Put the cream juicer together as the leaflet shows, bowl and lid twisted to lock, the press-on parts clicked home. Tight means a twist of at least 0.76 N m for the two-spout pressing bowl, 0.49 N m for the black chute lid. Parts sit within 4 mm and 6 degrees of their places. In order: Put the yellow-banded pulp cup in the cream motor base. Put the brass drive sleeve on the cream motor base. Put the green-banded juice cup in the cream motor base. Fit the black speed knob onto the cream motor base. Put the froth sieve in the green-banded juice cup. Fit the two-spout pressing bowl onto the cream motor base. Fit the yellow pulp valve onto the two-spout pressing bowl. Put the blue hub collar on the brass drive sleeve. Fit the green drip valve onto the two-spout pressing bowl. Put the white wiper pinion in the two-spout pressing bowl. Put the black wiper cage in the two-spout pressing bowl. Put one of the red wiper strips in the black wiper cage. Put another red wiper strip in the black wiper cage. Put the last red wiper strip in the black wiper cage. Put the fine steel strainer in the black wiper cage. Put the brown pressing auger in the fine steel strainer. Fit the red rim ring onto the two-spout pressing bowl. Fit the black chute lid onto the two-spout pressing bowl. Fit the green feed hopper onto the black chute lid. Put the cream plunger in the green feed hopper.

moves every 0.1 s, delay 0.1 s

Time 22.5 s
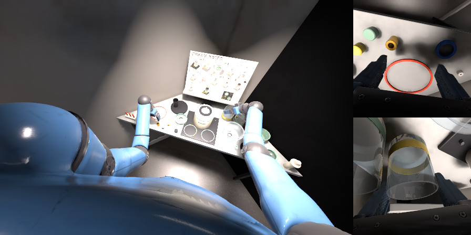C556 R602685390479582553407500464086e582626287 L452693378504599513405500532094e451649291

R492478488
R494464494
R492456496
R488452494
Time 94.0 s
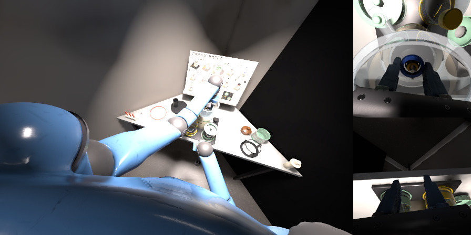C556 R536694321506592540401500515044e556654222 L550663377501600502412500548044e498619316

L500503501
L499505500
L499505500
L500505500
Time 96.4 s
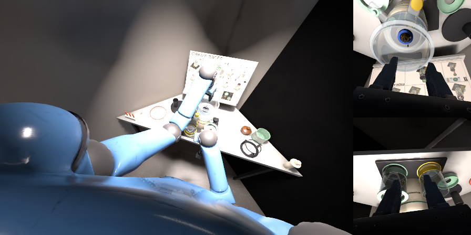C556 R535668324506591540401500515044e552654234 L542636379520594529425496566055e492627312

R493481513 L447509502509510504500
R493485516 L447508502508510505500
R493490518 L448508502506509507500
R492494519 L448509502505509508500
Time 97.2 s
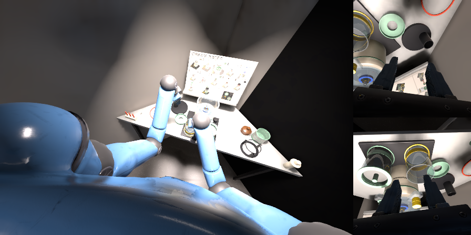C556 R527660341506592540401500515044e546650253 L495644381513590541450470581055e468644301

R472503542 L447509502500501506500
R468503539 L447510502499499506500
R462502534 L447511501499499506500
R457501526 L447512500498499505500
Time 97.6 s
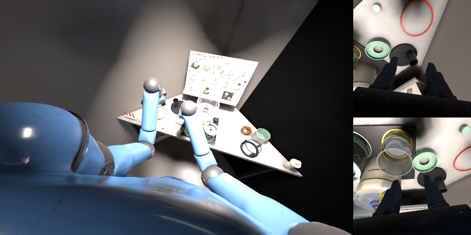C556 R514662359506592539401500515044e539643267 L471648381506591541455465582055e459646297

R452501515 L447512500496499505500
R449503506 L448514500495499505500
R449508500 L449516499494499504500
R452516498 L450518499493499503500
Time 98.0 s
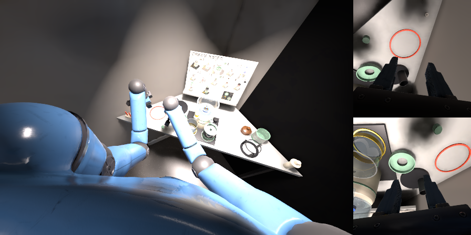C556 R492663365506592540401500515044e528636276 L447654381499593535456468584055e451647296

R459526497 L452522499491499502500
R467535498 L455526499489499502500
R476544499 L459531498487500500500
R484547499 L465535497486500498500
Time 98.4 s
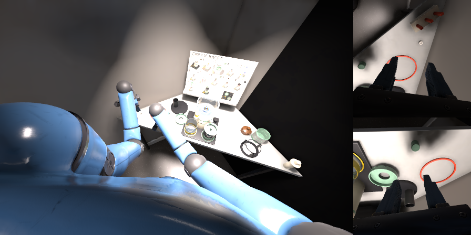C556 R475676364506592540401500515044e519631276 L426665381497598521456480588055e445646299

R492545499 L476538497488500498500
R496538499 L487534498492500499500
R499521499 L495519499
R501506499
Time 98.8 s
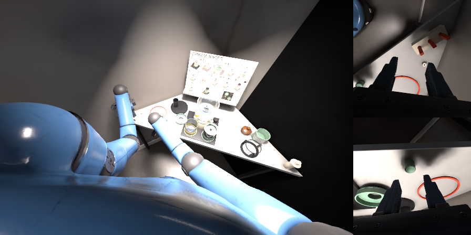C556 R472694363506592540401500515044e516629277 L417681379500600505456496590055e440643303

L501499499
hold
R500499500
hold
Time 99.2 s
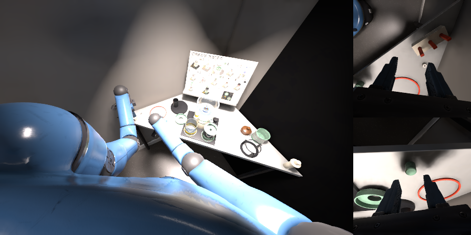C556 R472695364506591540401500515044e516629277 L417681380499600505456495590055e439643303

R500504500
R500511500
R500516499
R500518499
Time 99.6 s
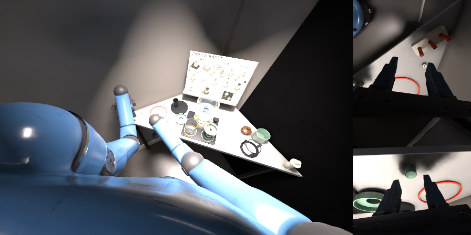C556 R472698364506592540401500515044e516629278 L417681380499600505456495590055e440643302

R500517500
R500514501
R500509500
hold
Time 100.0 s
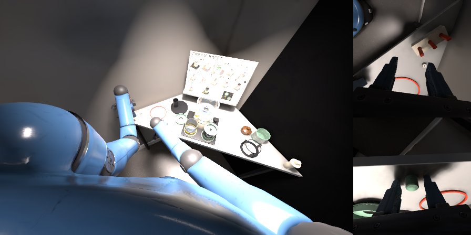C556 R472705363506592540401500515044e514626280 L417681380499600505456495590055e440643302

hold
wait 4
R500500499
hold
hold
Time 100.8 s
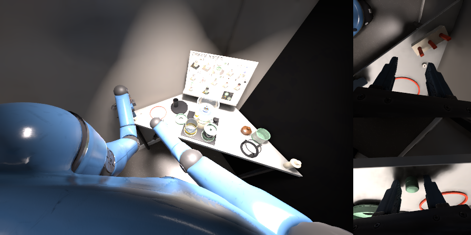C556 R472706363506591540401500515044e514626280 L417681380499600505456495590055e440643302

R500499500500500500460
R500499500500500500460
R500500500500500500460
R501500500500500500460
hold
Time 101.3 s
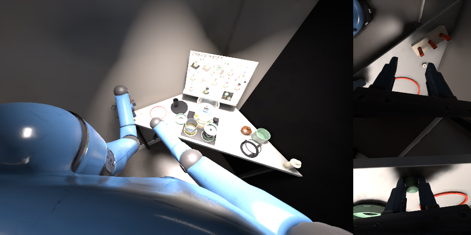C556 R472705363506592540401500515023e514626280 L417681380499600505456495590055e440643303

hold
hold
R501489498 L503504507
R505473496 L507511519
R513466492 L510516528
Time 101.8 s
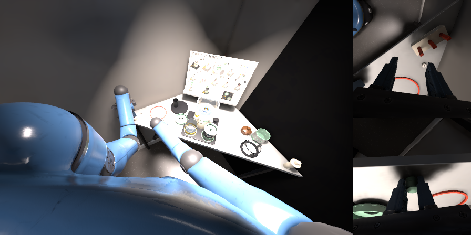C556 R472703363506591540401500515023e515627279 L418682381500600505456495590055e440643303

R523468486500499500500 L511518531
R531472481 L511520530
R537473478500498499500 L509522524
R541474478500497499500 L506521517
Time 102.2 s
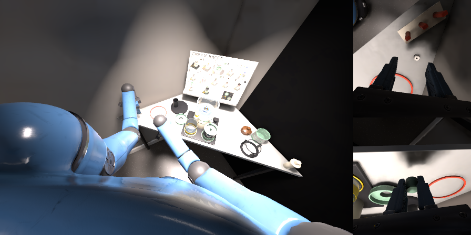C556 R481689357505591540401499514023e525639269 L422690394500600505456496590055e440637313

R544474479499497500500 L503512509
R545474482499497500500
R546474486500497499500
R547474490500497499500
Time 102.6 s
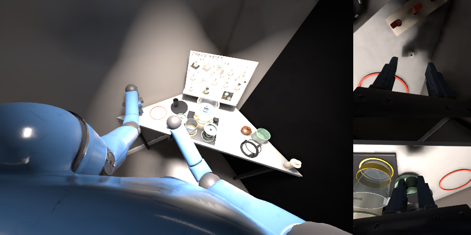C556 R500677349503591540400499509023e536647259 L423696399499600505456495590055e440634317

R547474494500497500500
R548474498500497500500
R549475502499498499500
R548475506499498499500
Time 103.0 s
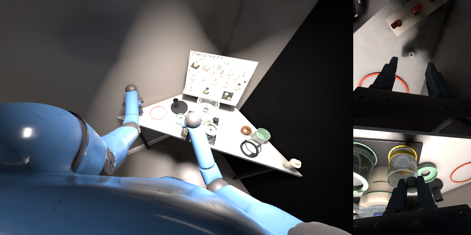C556 R520666346501591541400499503023e544649255 L423696399500600505456495590055e440634317

R548475511500497500500
R548478514500497500500
R547483515500498499500
R542492514500498499500
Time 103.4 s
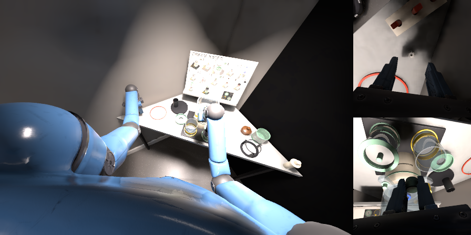C556 R542655350499592540400499499023e550647262 L423696399500600505456495590055e440634317

R529506510
R516515505
R507510501
hold
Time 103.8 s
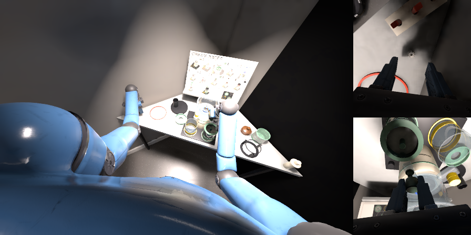C556 R555657355499592540400500497023e555646264 L423696398499600505456495590055e440634317

hold
R499500500
hold
L500500500500500500475
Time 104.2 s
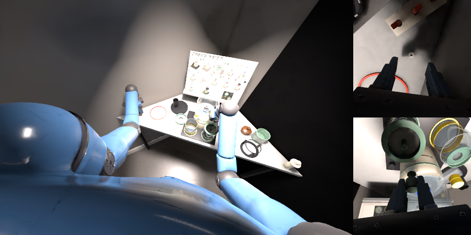C556 R556657355499592540400500497023e555647264 L423696399500600505456495590055e440634317

R500500500
hold
R500502500
R500504500
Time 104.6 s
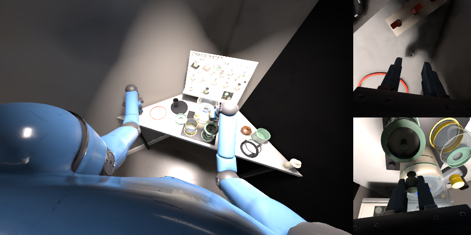C556 R556658355499592540400500497023e555647264 L423696399500600505456495590033e440634317

R500505500
R500506500
R500507500
R500508500
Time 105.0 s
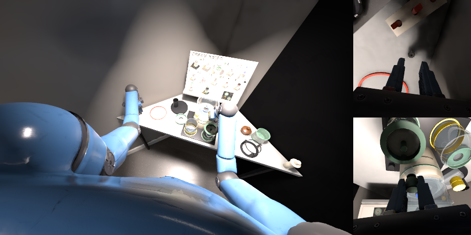C556 R556659355499591540400500497023e555647263 L423696399500600505456495590030e440634318

hold
R500500501500500500500
R500500500499500500500
hold
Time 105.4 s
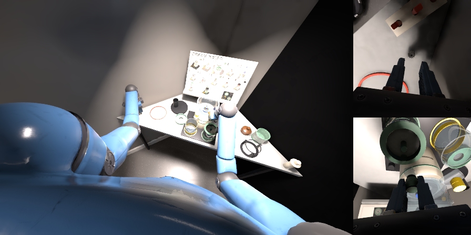C556 R555660355499591541400500497023e555647262 L423696399500600505456495590030e440634317

hold
hold
hold
R500508501 L500507499
R500516501 L500514499
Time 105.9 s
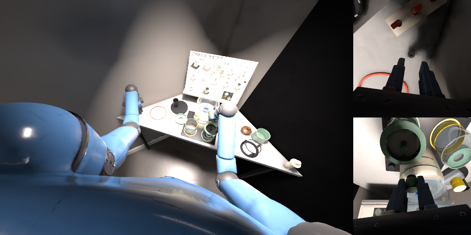C556 R555660355499591540400500497023e555647263 L423696399499600505456495590030e440634317

R500522502 L500518500
R500525503 L500519502
R500523502 L501517502
R500522502 L501513503
